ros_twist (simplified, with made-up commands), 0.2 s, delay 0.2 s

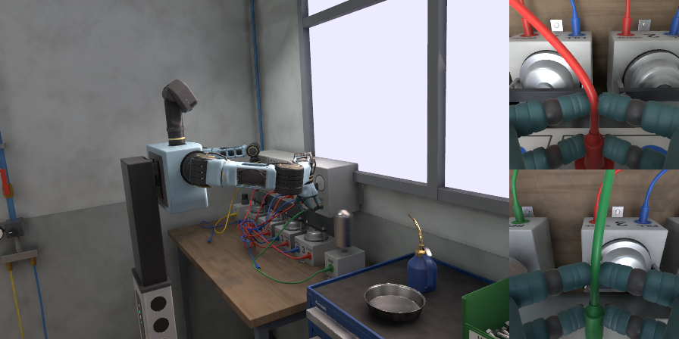R 500 -173 214, 6 0 -100, -1 100 0, 1, tips 19 -8 107, 19 9 107, -19 12 106, -19 -12 106. L 525 300 220, 10 0 -100, 1 100 0, 1, tips 19 8 107, 19 -9 107, -19 -11 107, -19 12 107. Base. Camera -325 -1436 674, 42 89 -17, 90 -44 -7

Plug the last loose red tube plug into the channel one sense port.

right_twist: {linear: {x: 0.005, y: 0.005, z: 0.009}, angular: {x: 0.00, y: 0.00, z: 0.00}}
right_gripper: {position: 0.000}
right_thumb: {thumb_x: 0.000, thumb_y: 0.000, thumb_z: 0.000}
right_index: {index_x: 0.000, index_y: 0.000, index_z: 0.000}
right_middle: {middle_x: 0.000, middle_y: 0.000, middle_z: 0.000}
right_ring: {ring_x: 0.000, ring_y: 0.000, ring_z: 0.000}
left_twist: {linear: {x: 0.000, y: 0.000, z: 0.000}, angular: {x: 0.00, y: 0.00, z: 0.00}}
left_gripper: {position: 0.000}
left_thumb: {thumb_x: 0.000, thumb_y: 0.000, thumb_z: 0.000}
left_index: {index_x: 0.000, index_y: 0.000, index_z: 0.000}
left_middle: {middle_x: 0.000, middle_y: 0.000, middle_z: 0.000}
left_ring: {ring_x: 0.000, ring_y: 0.000, ring_z: 0.000}
cmd_vel: {linear: {x: 0.000, y: 0.000}, angular: {z: 0.00}}
